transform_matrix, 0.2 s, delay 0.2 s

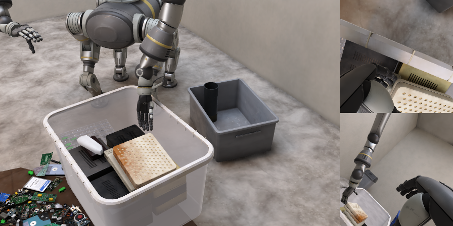R 518 -190 518, 28 67 -69, 23 65 72, 81, tips 12 -11 103, 18 89 104, 3 90 105, -11 90 102, -23 85 87. L 615 328 287, 81 38 -46, 38 26 89, 75, tips 12 4 104, 18 -83 105, 4 -83 105, -10 -83 102, -23 -83 88. Camera 1717 772 1151, -78 -26 -57, -29 96 -3
right matrix: -0.931 0.233 0.280 0.518 0.363 0.649 0.668 -0.190 -0.025 0.724 -0.689 0.518; gripper: 0.081; thumb: 0.012 -0.011 0.103; index: 0.018 0.089 0.104; middle: 0.003 0.090 0.105; ring: -0.011 0.090 0.102; little: -0.023 0.085 0.087
left matrix: -0.455 0.378 0.806 0.615 0.888 0.264 0.377 0.328 -0.070 0.887 -0.455 0.287; gripper: 0.075; thumb: 0.012 0.004 0.104; index: 0.018 -0.083 0.105; middle: 0.004 -0.083 0.105; ring: -0.010 -0.083 0.102; little: -0.023 -0.083 0.088

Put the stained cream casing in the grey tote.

right matrix: -0.931 0.235 0.278 0.518 0.364 0.648 0.669 -0.190 -0.023 0.724 -0.689 0.519; gripper: 0.080; thumb: 0.012 -0.012 0.103; index: 0.018 0.088 0.105; ring: -0.011 0.089 0.102; little: -0.023 0.087 0.086
left matrix: -0.453 0.370 0.811 0.614 0.888 0.267 0.375 0.323 -0.078 0.890 -0.449 0.244; gripper: 0.074; thumb: 0.013 0.004 0.104; middle: 0.004 -0.084 0.105; little: -0.024 -0.084 0.088
